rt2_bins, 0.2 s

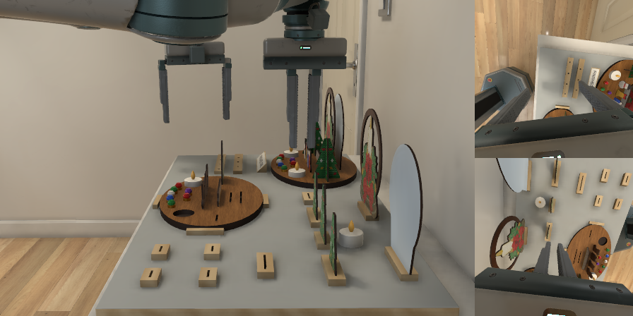R 693 -281 152, -1 0 -100, -91 42 1, 18. L 649 122 136, 0 0 -100, 98 -17 0, 128. Camera 247 -1041 343, 39 89 -24, 92 -40 -2

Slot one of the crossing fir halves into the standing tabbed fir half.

0 131 118 107 128 128 128 220 128 128 128 128 128 128 1
